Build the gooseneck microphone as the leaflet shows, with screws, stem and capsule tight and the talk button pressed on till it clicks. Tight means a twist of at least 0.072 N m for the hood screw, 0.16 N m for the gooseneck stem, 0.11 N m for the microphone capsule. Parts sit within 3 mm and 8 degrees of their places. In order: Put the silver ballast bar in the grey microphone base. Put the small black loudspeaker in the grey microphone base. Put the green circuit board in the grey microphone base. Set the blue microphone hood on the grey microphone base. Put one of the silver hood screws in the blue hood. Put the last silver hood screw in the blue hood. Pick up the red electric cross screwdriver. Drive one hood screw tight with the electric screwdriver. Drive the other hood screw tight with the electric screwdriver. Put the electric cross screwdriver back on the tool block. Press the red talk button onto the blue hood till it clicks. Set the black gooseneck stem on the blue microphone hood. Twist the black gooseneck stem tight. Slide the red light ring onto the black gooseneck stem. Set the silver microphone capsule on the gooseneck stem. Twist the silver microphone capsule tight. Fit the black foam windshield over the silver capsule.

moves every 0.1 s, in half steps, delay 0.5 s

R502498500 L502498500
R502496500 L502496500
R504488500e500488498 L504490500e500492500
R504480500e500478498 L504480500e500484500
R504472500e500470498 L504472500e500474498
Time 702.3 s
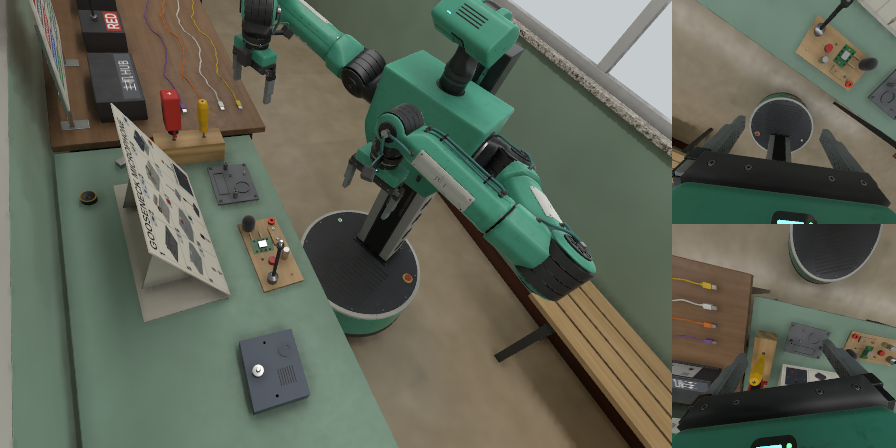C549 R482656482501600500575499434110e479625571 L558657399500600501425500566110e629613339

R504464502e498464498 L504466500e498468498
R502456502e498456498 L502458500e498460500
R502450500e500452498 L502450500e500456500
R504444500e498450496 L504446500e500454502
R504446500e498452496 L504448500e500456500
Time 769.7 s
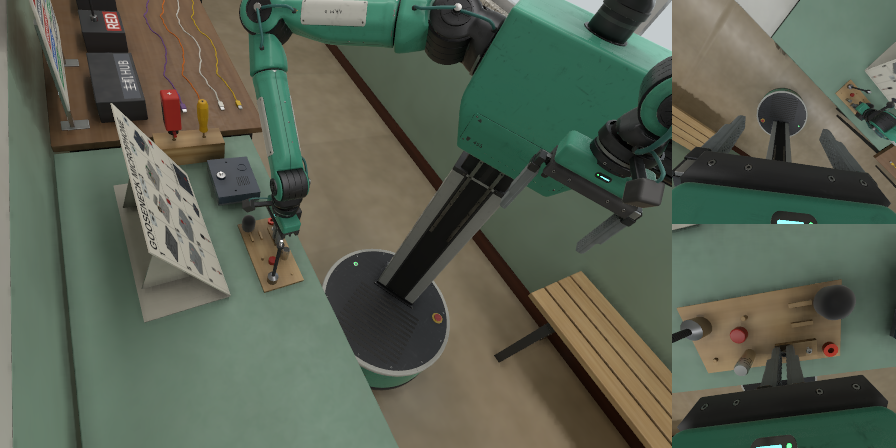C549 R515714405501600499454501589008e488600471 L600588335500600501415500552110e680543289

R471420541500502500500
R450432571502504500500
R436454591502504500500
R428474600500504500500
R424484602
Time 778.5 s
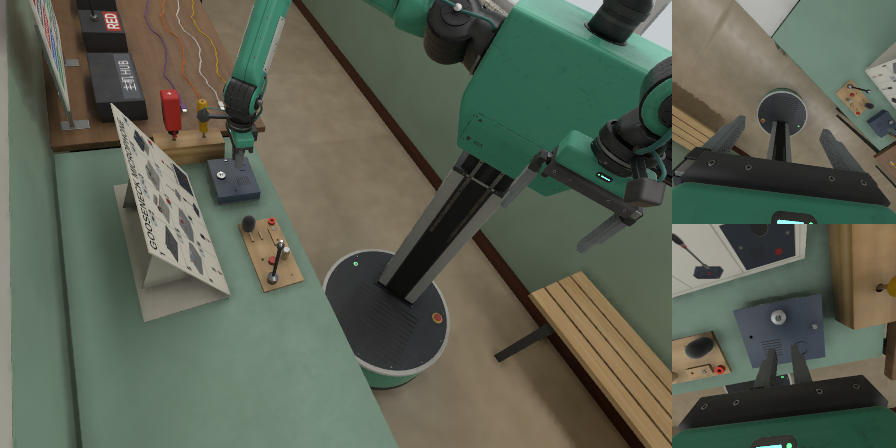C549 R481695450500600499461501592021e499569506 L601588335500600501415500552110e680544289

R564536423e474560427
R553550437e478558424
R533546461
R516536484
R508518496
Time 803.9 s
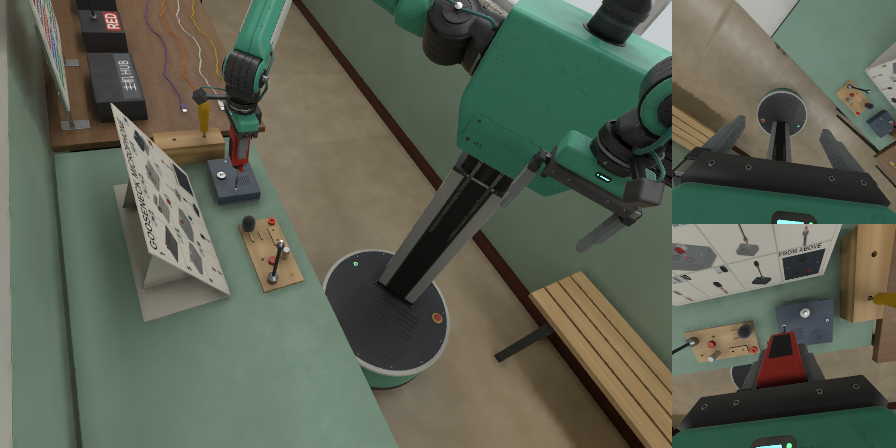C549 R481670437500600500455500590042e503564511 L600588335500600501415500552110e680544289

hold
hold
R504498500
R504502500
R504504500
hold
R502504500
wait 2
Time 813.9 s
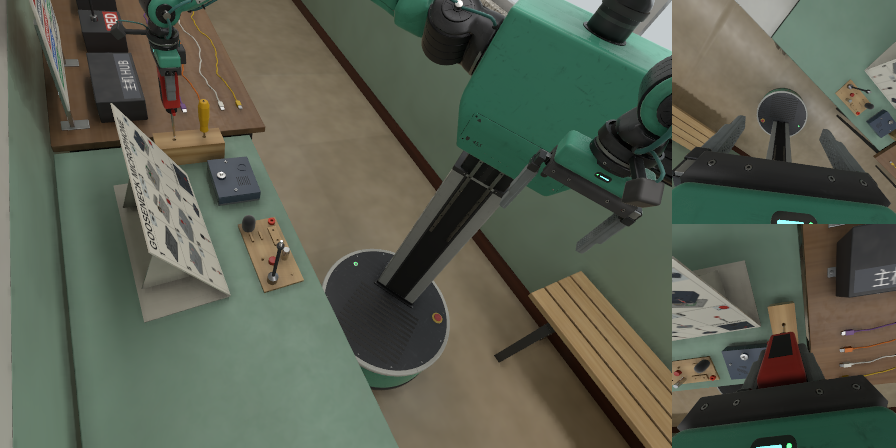C549 R431663471501600500453500588042e503564511 L600588335500600501415500552110e680544289

R502506502
hold
hold
R504496500
hold
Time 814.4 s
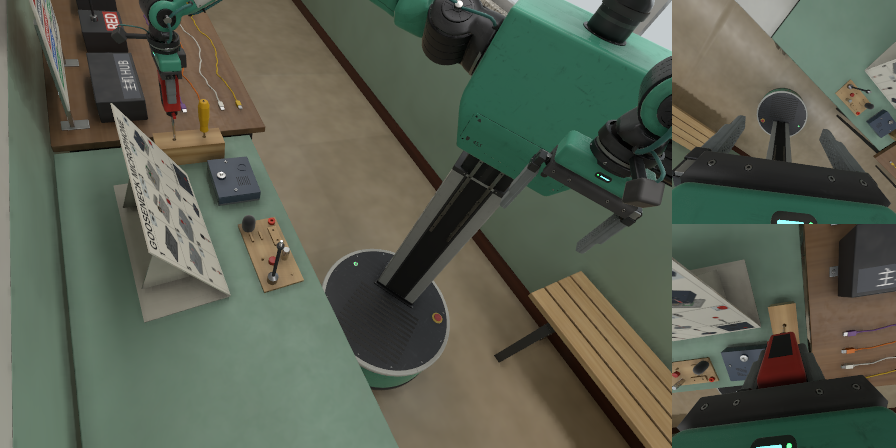C549 R431666470501600500453500588042e502565510 L600588335500600501415500552110e680544289

hold
R504504500
R504516500
R504536500
R504550500
R504548500500498500500
R504534500
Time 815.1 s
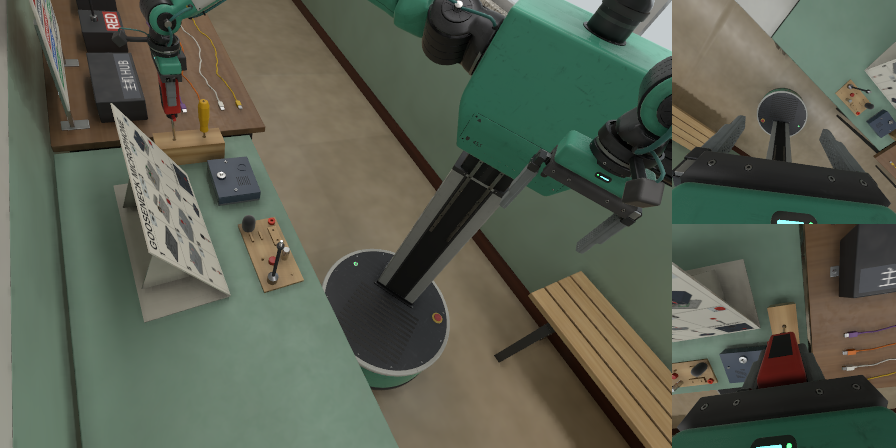C549 R431667470500600500453500588042e502565509 L600588335500600501415500552110e680544289

R504518500
R504506500
R504500500
hold
hold
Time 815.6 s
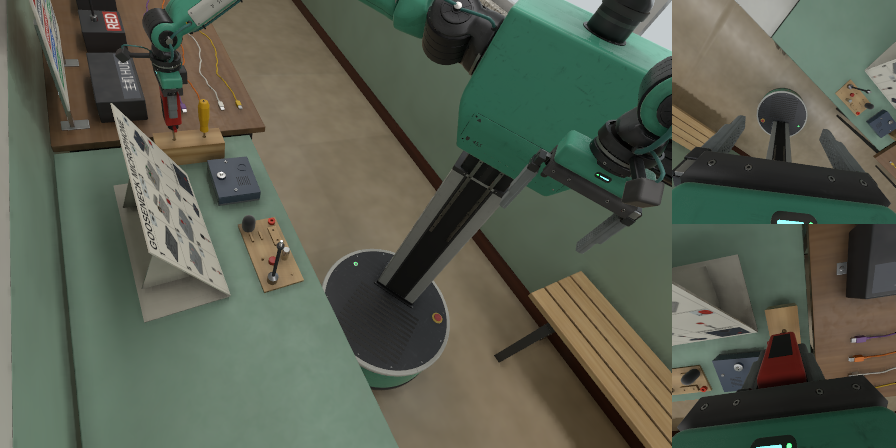C549 R431678470500600500452500588042e499569506 L600588335500600501415500552110e680544289

R502496500
hold
hold
hold
hold
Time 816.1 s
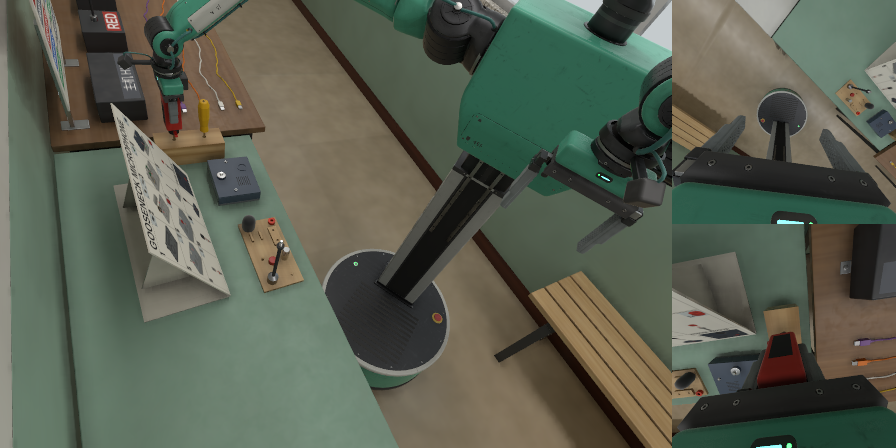C549 R431681470500600500452500588042e498570504 L600588335500600501415500552110e680544289

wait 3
R502494500500500500511
R504496500
hold
hold
R502498502
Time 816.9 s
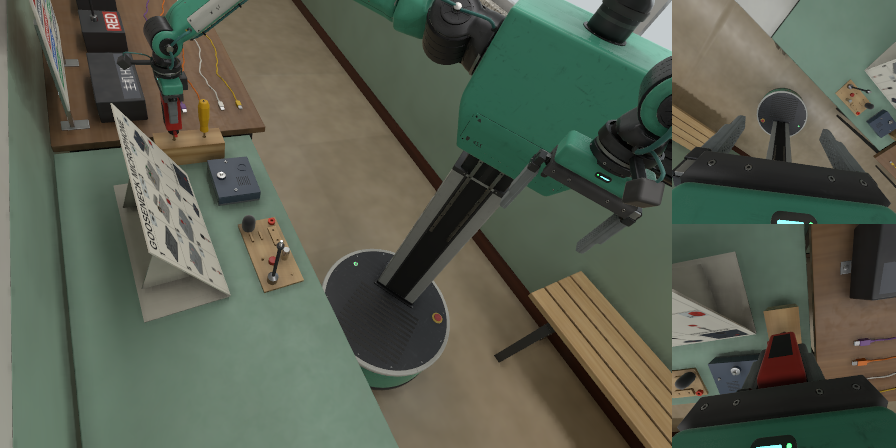C549 R431681470500600500452500588042e498570504 L600588335500600501415500552110e680544289

hold
R502488500
R502474500
R504444502
R504412502
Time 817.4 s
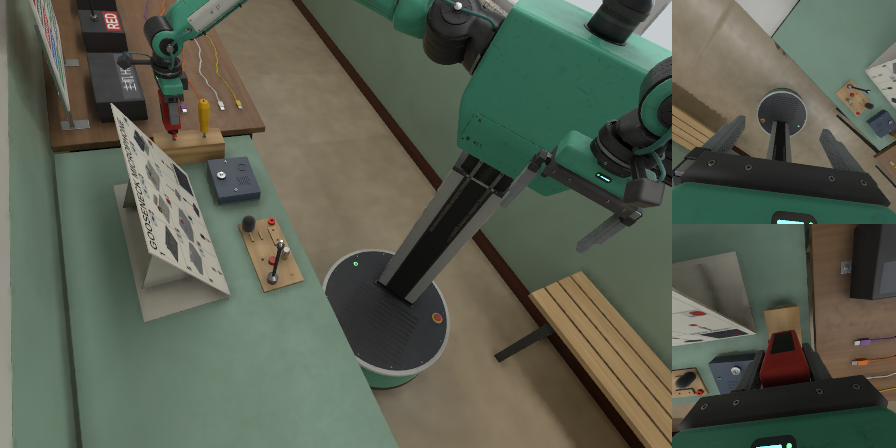C549 R432680470500600500452500588053e498570504 L600588335500600501415500552110e680544289

R506388500
R510382498498500502500
R526388489498498502500
R549400477498496502500e537470537
R573428464498496502500e539474537
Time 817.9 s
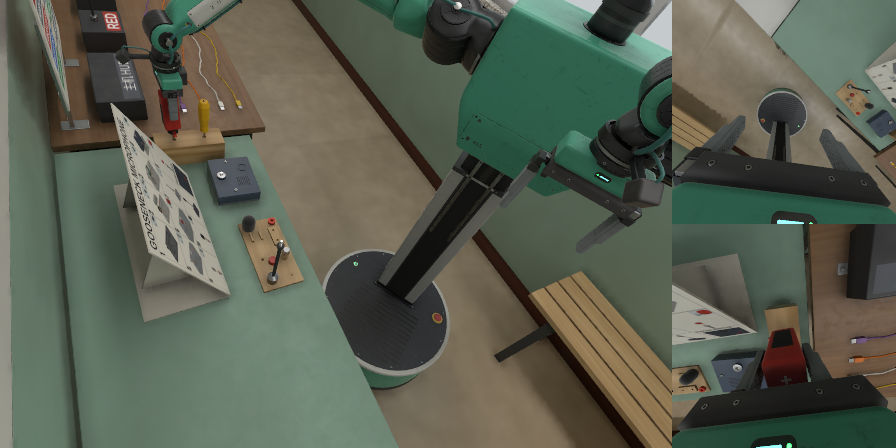C549 R431672470500600500452500588053e501566508 L600588335500600501415500552110e680544289

R591462454496496504500
R603494446
R605518444498498502500
R603530442498496502500e508494506
R599534440496496502500e498502498
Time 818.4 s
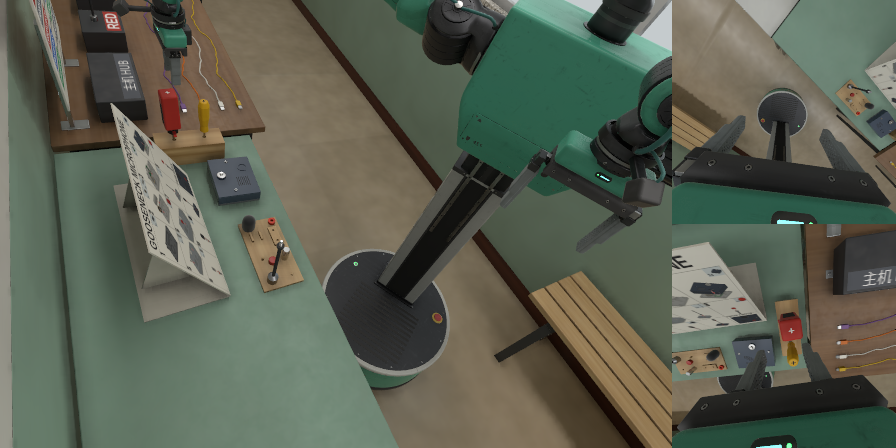C549 R437646467499600499451500587053e509557517 L600588335500600501415500552110e680544289

R595534436496496504500e488508490
R591534432498496504500e474516479
R588534426498496502500e465526473
R582534420496496502500e457536465
R576534414496496504500
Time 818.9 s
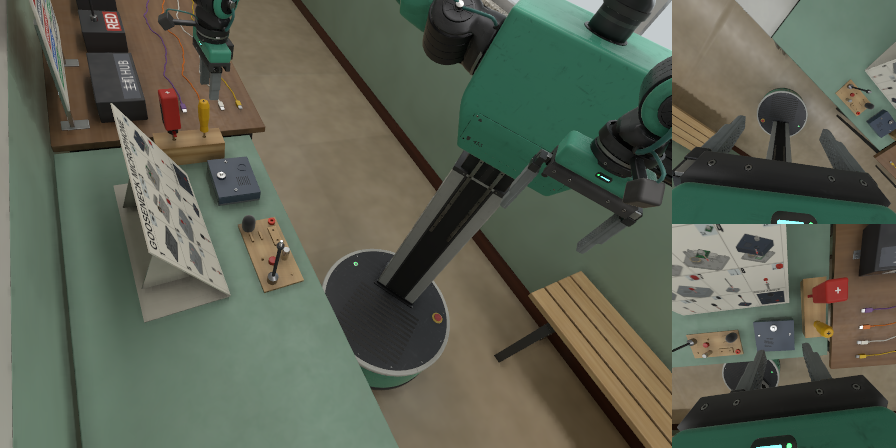C549 R465646452495600497448500585053e516552522 L600588335500600501415500552110e680544289

R572534410496496504500
R568534407498496504500
R562534403498496504500
R558542403496496504500
R552552409496496504500
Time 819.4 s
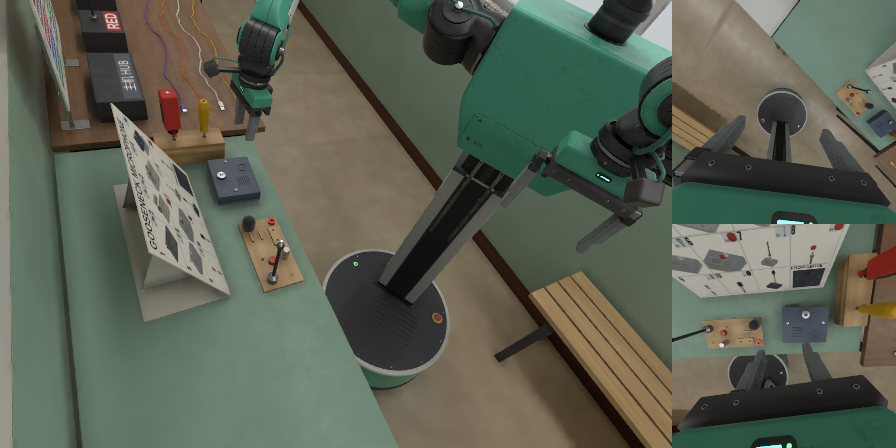C549 R486655434492600494445501584053e509557517 L600588335500600501415500552110e680544289

R548566419498496504500
R544580427498498504500
R535592441496498504500e486578416
R527600455496496504500e494568428
R519604468498496504500
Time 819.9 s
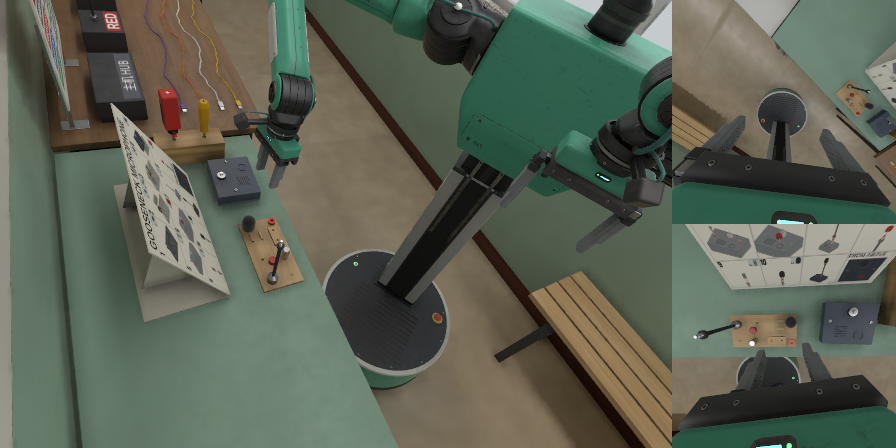C549 R504667406489599491442501581053e492579493 L600588335500600501415500552110e680544289

R512606480498496504500
R508588490
R504558498498498502500
R502530500
hold
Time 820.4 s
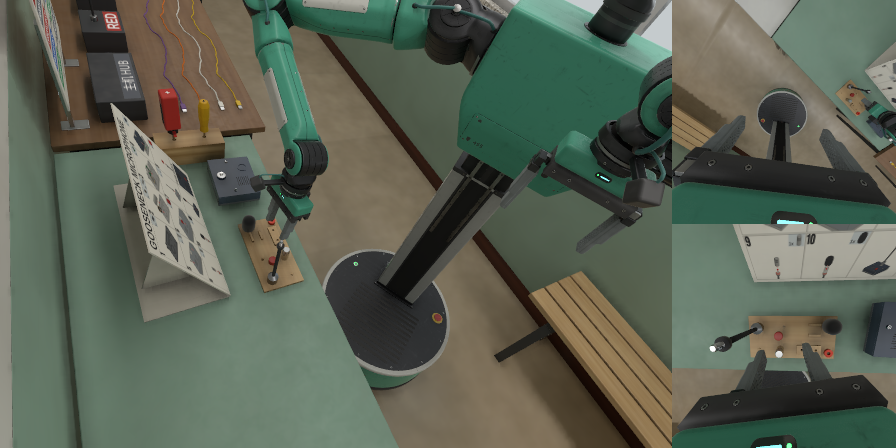C549 R513688390486598488440501580053e488596475 L600588335500600501415500552110e680543289

hold
hold
hold
R500506502500500502486
R500516502
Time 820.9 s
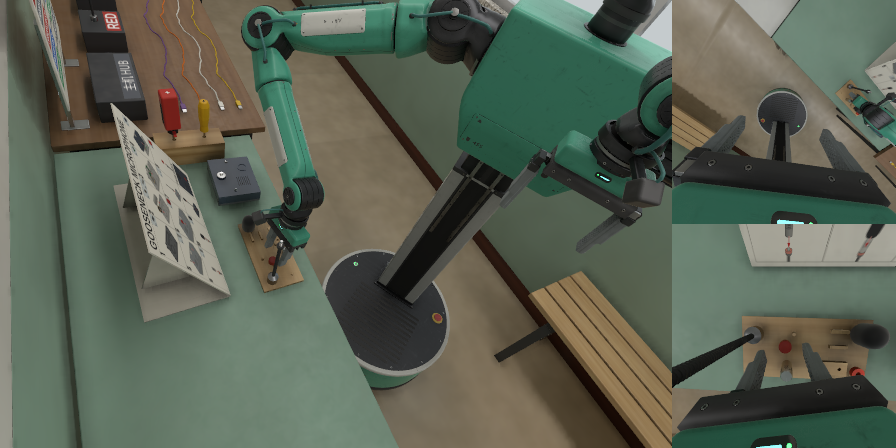C549 R514708387485598487438501578053e490608468 L600588335500600501415500552110e680543289

R500522500
R500522500
R502516500
R504508500
R502502500
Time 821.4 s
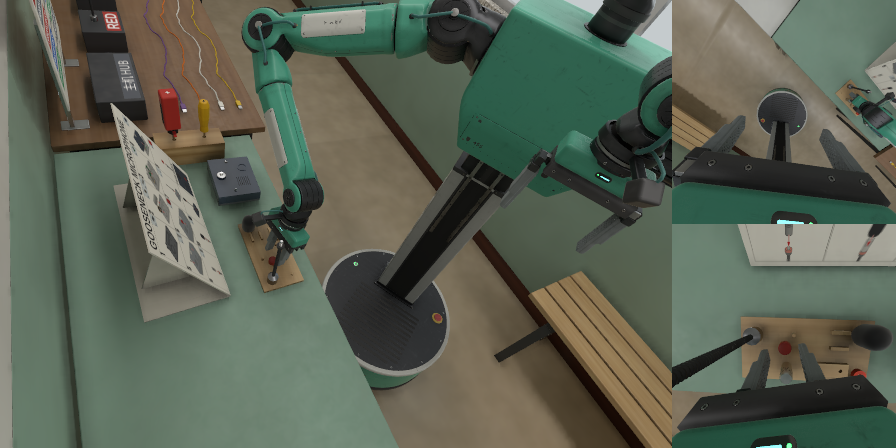C549 R514710388484598487438500578039e491609468 L600588335500600501415500552110e680544289

R502500502
hold
hold
R502498500500500500461
hold
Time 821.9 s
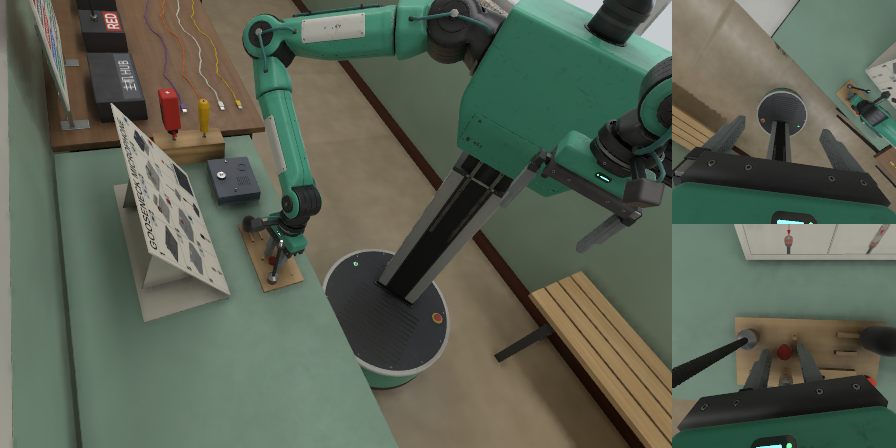C549 R514715387484598487438500578039e491611466 L600588335500600501415500552110e680544289

hold
hold
hold
hold
R502488502
R500474504
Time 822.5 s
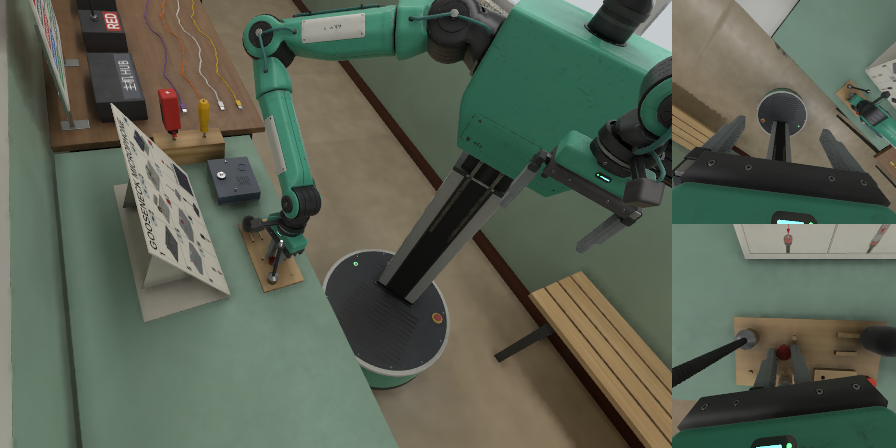C549 R514715387484598487438500578020e491612467 L600588335500600501415500552110e680544289

R496444516500496500500
R489420534500492500500e487438542
R475424563500490500500
R464442589500488500500
R458462603502486500500
R456474609502486500500
R456486611500486500500
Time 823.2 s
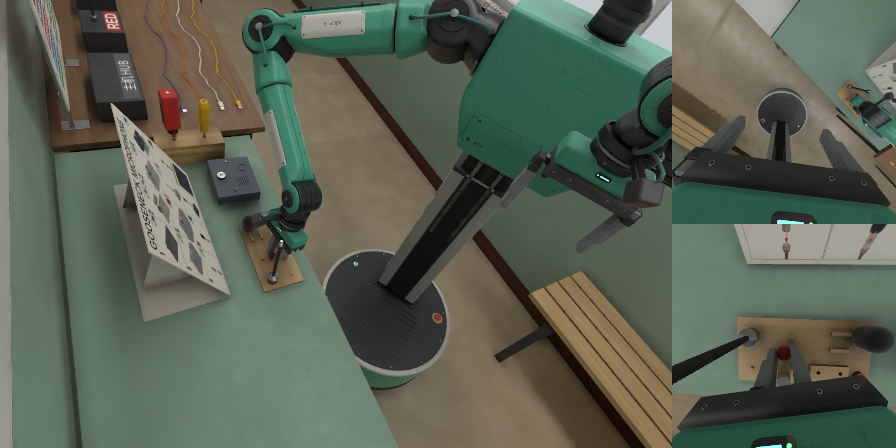C549 R513709389484598487437500578020e490608469 L600588335500600501415500552110e680544289

R456494611500486500500
R454498611500486500500
R454500609500486500500
R454506611500486500500
R456512609500486502500
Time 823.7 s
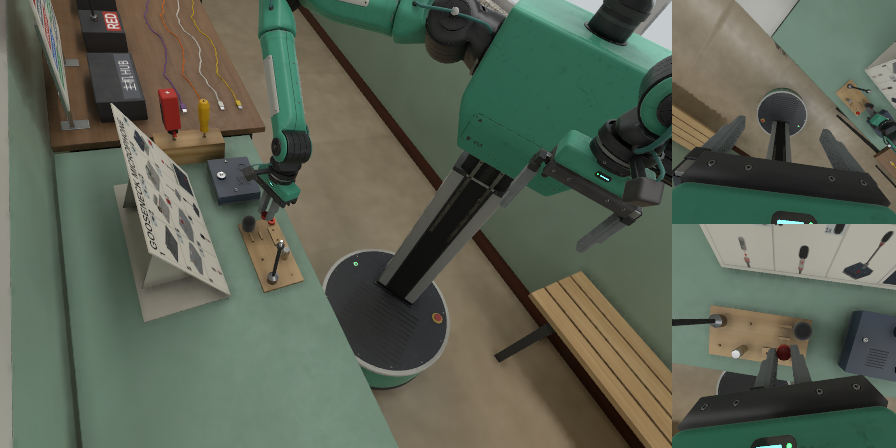C549 R502694415486598485428500569020e493581495 L600588336500600501415500552110e680543289

R458522603500488502500
R464532591500490500500
R477536562500492500500
R489532532
R498518510502498502500
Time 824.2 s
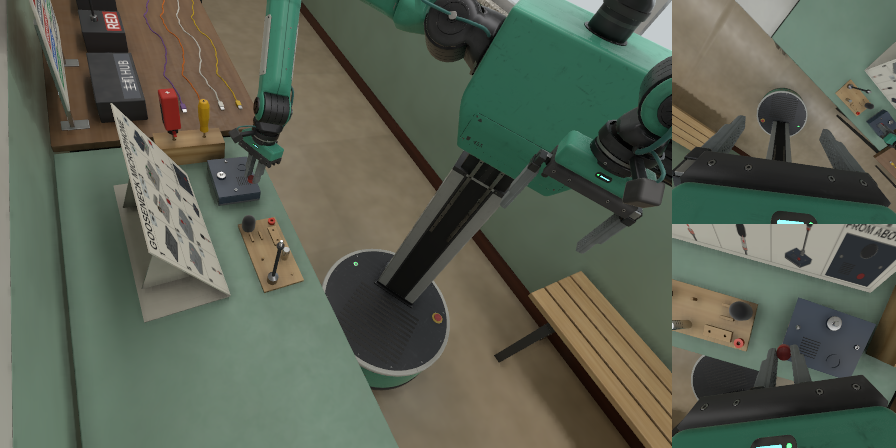C549 R490695441488598483420501560020e499566505 L600588335500600501415500552110e680544289

R502504502
R504498500500500500500
hold
hold
hold
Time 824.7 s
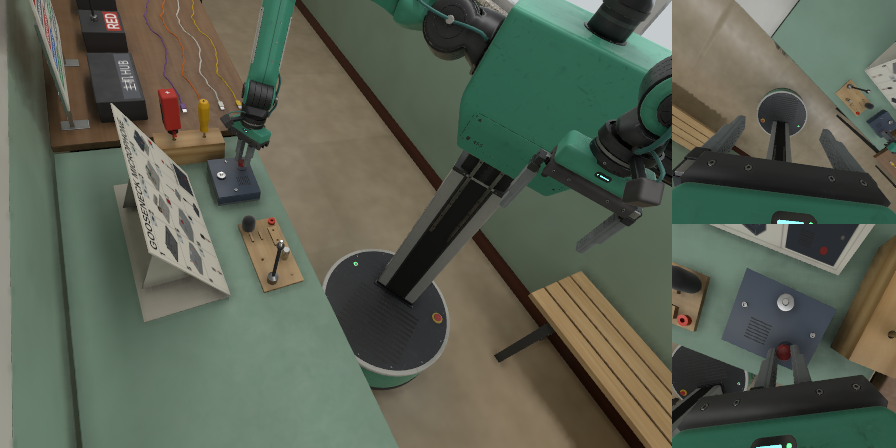C549 R482704461489598482415500553020e499565506 L600588335500600501415500552110e680544289

R504498502
R508500502
R508502502498500498500
R506506502
R504508502500500500500
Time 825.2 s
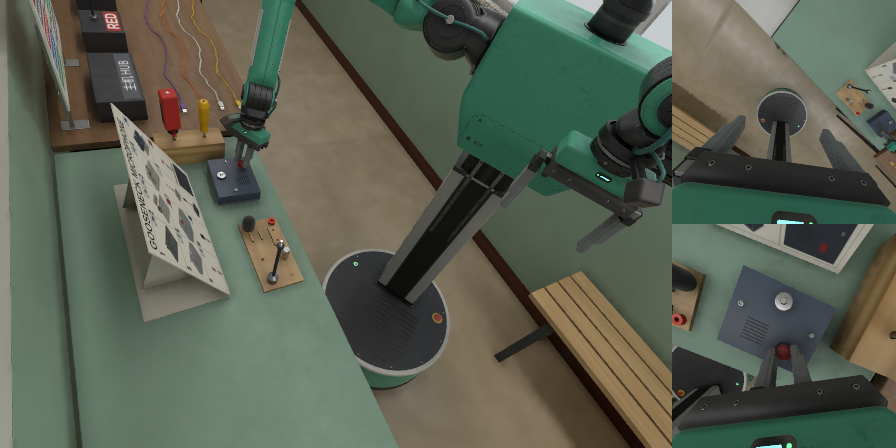C549 R482704461489598482415500553020e499565506 L600588335500600501415500552110e680544289

R504510500
R504510500
R504512500
R504516502
R502500502500500500500
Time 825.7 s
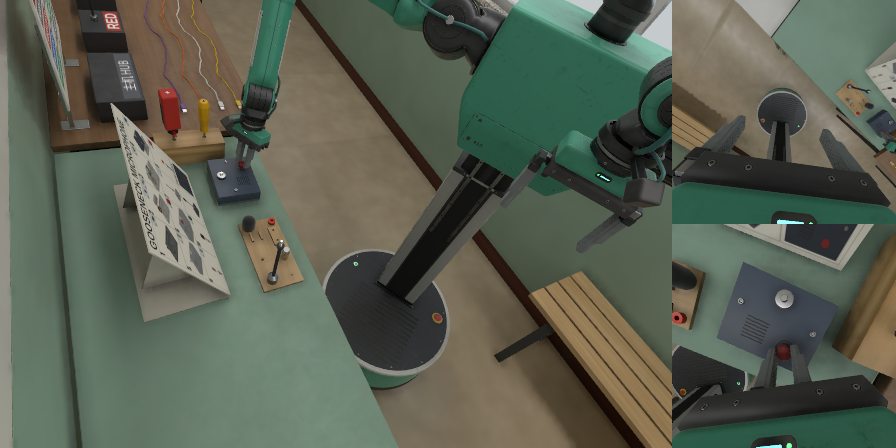C549 R482705462490598482415501553020e499566505 L600588335500600501415500552110e680544289

hold
hold
hold
hold
hold
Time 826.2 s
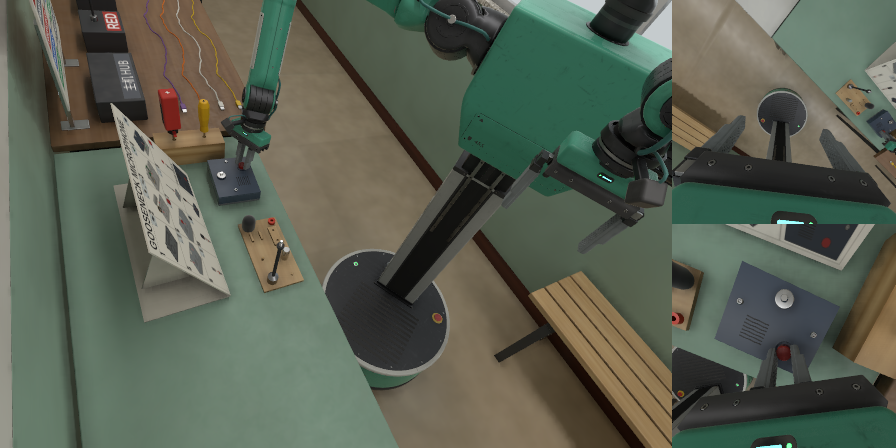C549 R482706462489598481415501553020e498567505 L601588335500600501415499552110e680543289

R504500502500500500515
hold
hold
hold
hold
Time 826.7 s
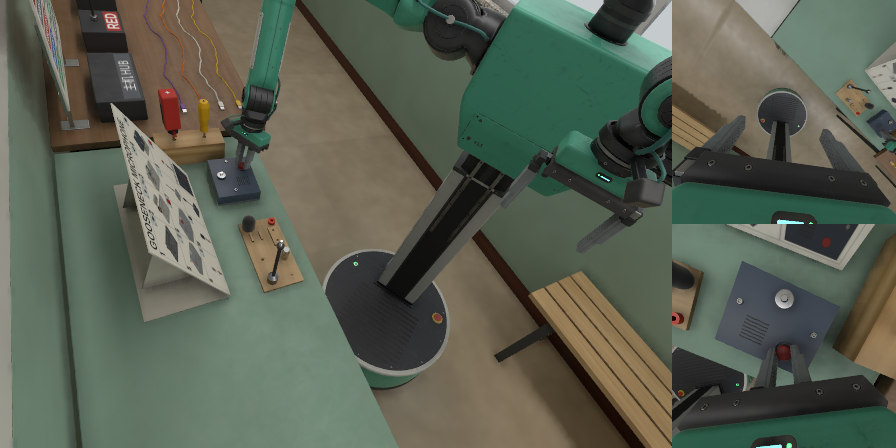C549 R482706462490598482415501553020e499566505 L600588335500600501415500552110e680544289

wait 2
R504480500
R504460498502496500500
R508436490504480502500
R514420478506462504500
R519418460508450506500
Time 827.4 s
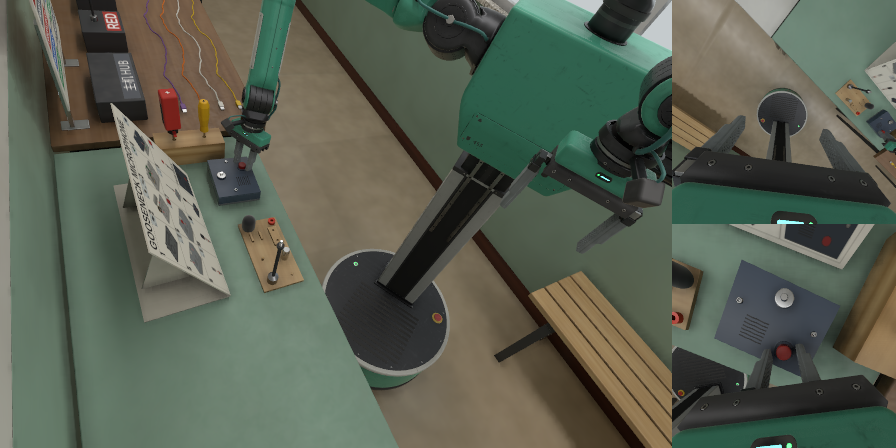C549 R483706462490598482415501553035e499566505 L600588335500600501415500552110e680544289

R525426443510444506500
R530438429512440506500
R532448423510440506500
R534456419510440504500
R534460417510440504500
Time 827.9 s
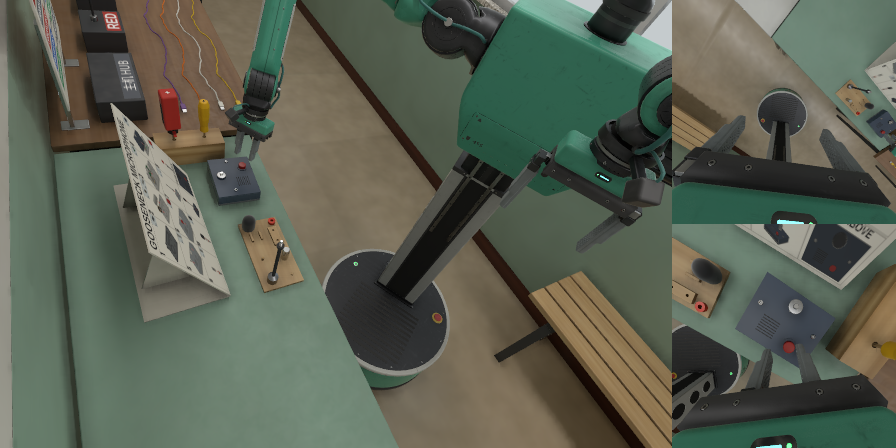C549 R484690457491598483405496530035e502554507 L600588335500600501415500552110e680544289

R534466415508440504500
R536470413508440504500
R536472411508438502500
R536474411508438502500
R536478411508440502500
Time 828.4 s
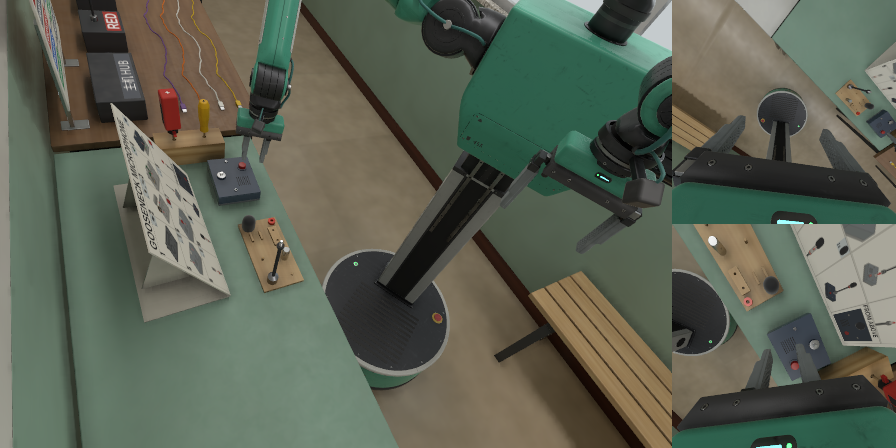C549 R491677438493599488402491480035e501552506 L600588335500600501415500552110e680544289

R538478411506440500500
R536480411506440500500
R536482411506440500500
R538484409506440500500
R538486409506440500500
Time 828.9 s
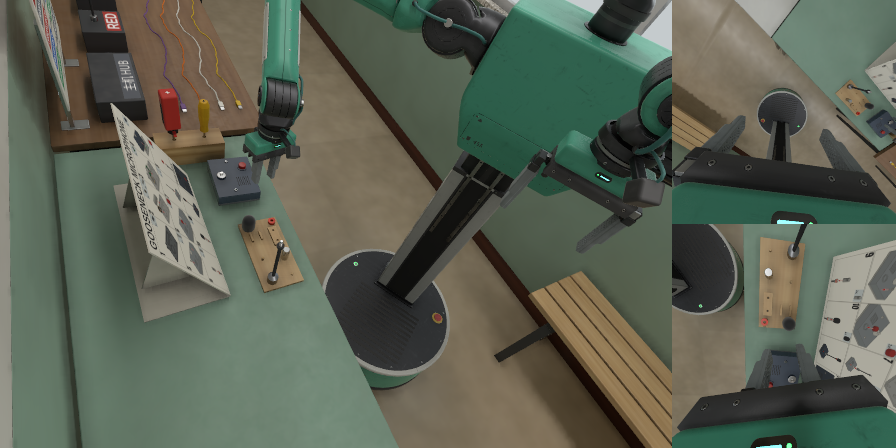C549 R501670412496600494434493425035e494574498 L600588335500600501415500552110e680543289

R536492413506440498500
R534500421504446498500
R525510443502464500500
R515516468502482500500
R508510488500492500500
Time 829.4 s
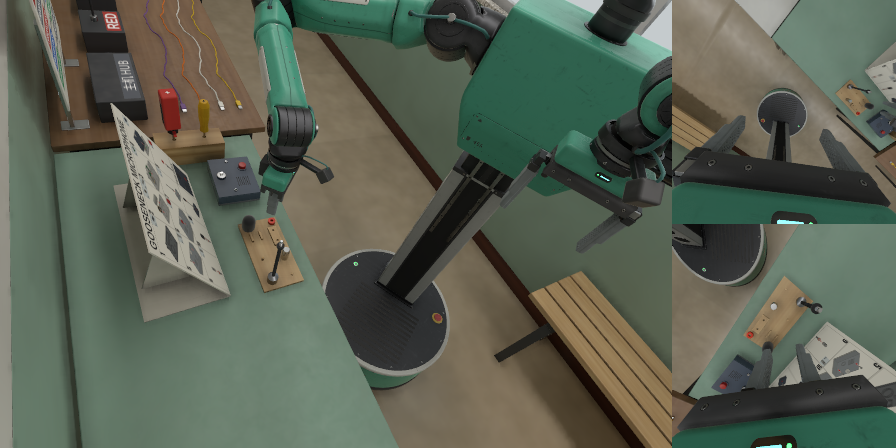C549 R510665387499600498485498401035e490601478 L600588335500600501415500552110e680543289

R504502498
hold
hold
hold
R502502500500496500500
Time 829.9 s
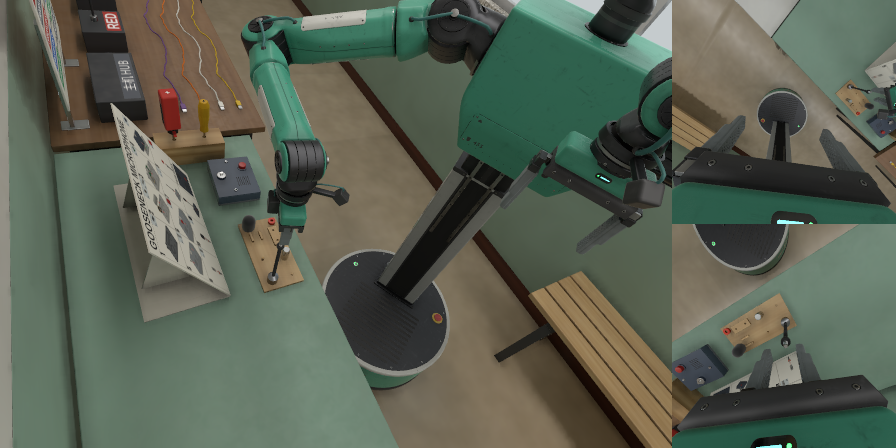C549 R515668374501600501514501401035e490611463 L600588335500600501415500552110e680543289

R502504500500490500500
R502510500500482500500
R500516500500478500500
R500530500500482500500
R502542500498488500500
R502542500
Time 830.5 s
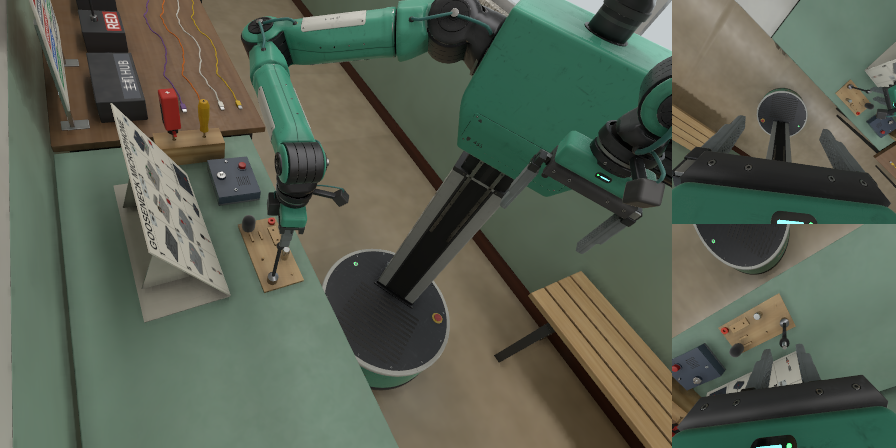C549 R515669374501600500518500402035e491611463 L600588335500600501415500552110e680543289

R502534502
R504522502
R504510500
R502502500
hold
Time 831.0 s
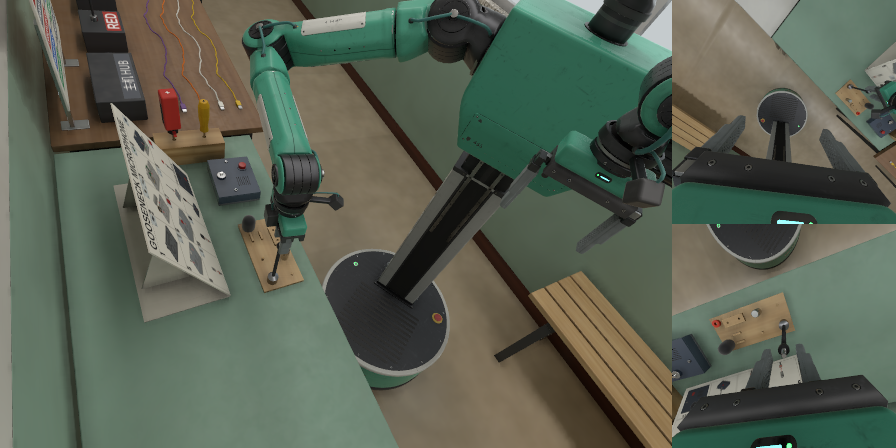C549 R515676374501600500531500405035e491613463 L600588335500600501415500552110e680543289

hold
hold
R502498500500500500465
hold
hold
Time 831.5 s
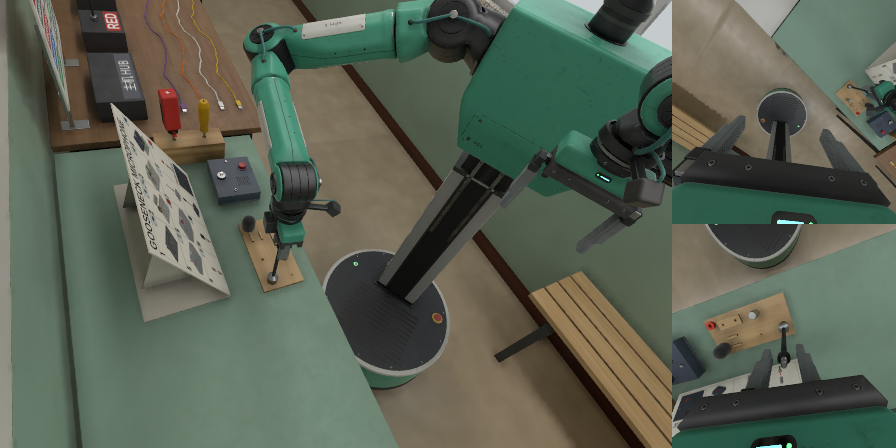C549 R515681374501600500531499405035e492614463 L600588335500600501415500552110e680543289

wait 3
R504490502
R504482502
R502472500
R502460500
R500442506
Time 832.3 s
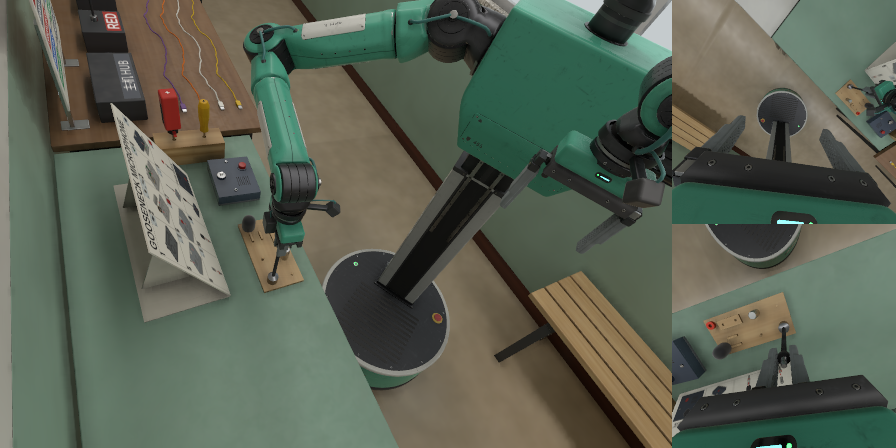C549 R515681374501600500531499405017e492615463 L600588335500600501415500552110e680543289

R496430516
R479424540500498502500
R463430567
R450444587500498500500
R444462597
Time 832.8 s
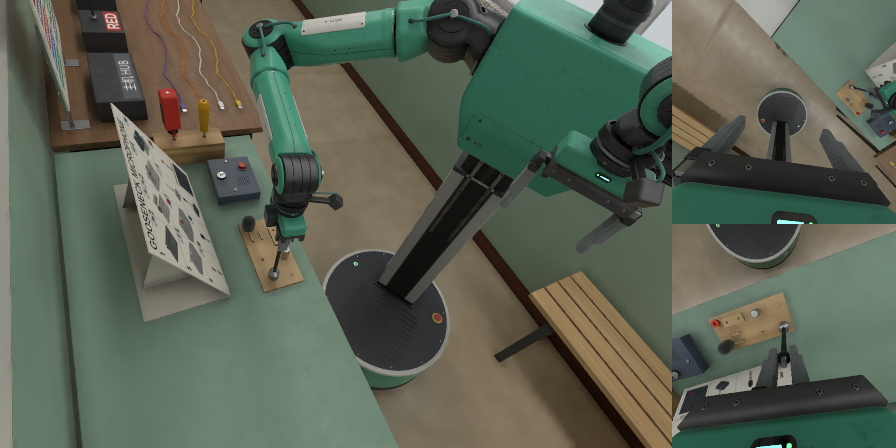C549 R515674374501600500531499405017e491613463 L600588335500600501415500552110e680543289

R442478601502496500500
R442486601
R442490599500498500500
R442494601500498500500
R442500603
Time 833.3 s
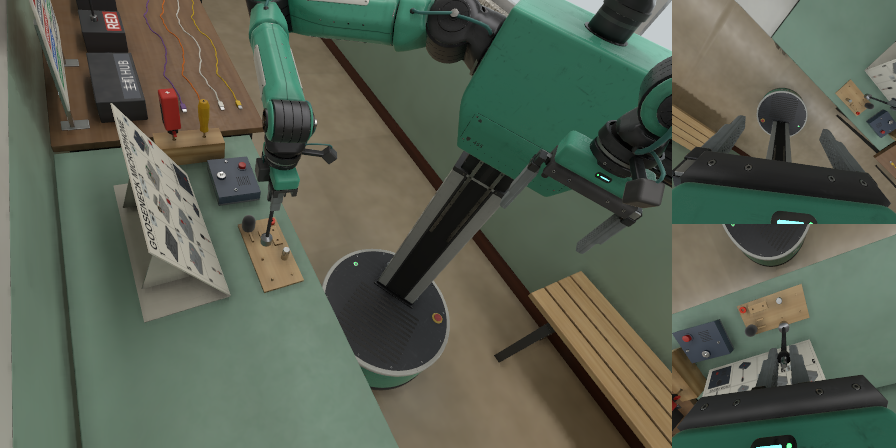C549 R505657389500600499533499405017e489597478 L600588335500600501415500552110e680543289

R442502603500498500500e537420543
R442506601500496500500
R442512599
R446524595502498502500
R452534583
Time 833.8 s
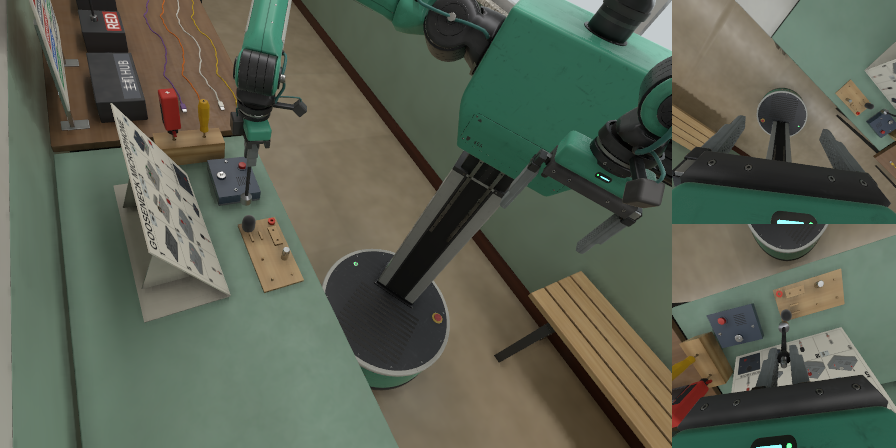C549 R489655416501600500535499406017e496568501 L600588335500600501415500552110e680544289

R469536555500498500500
R485530528
R498518508
R504504502
hold
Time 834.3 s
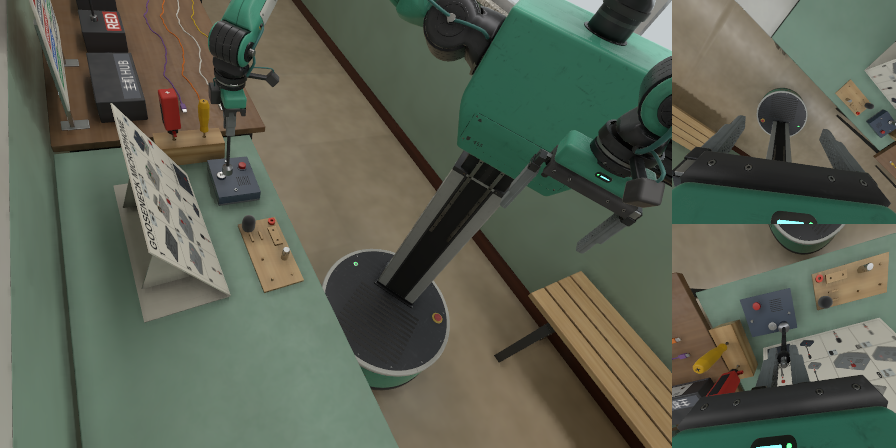C549 R473660442501600500537499407017e505550510 L600588335500600501415500552110e680544289

hold
hold
hold
hold
R502498500
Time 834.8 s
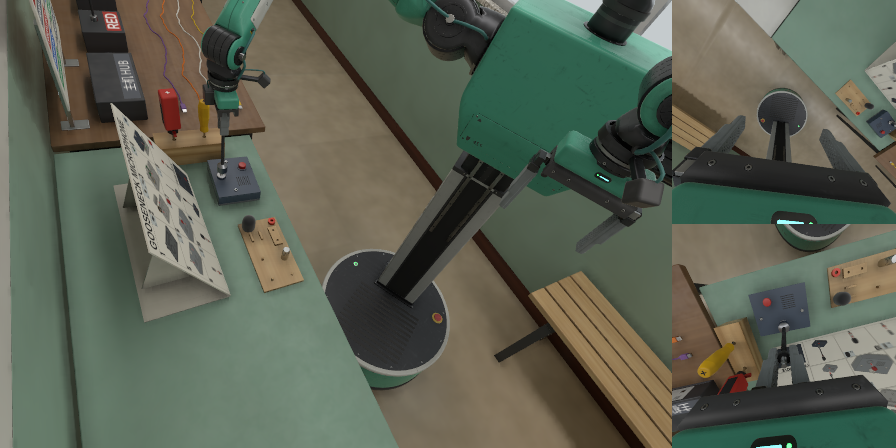C549 R470666448501600500538499407017e505550509 L600588335500600501415500552110e680544289

R500500500
R500504500502500502500
R502508500
R502508500
R502508500
R502508502
R504506502
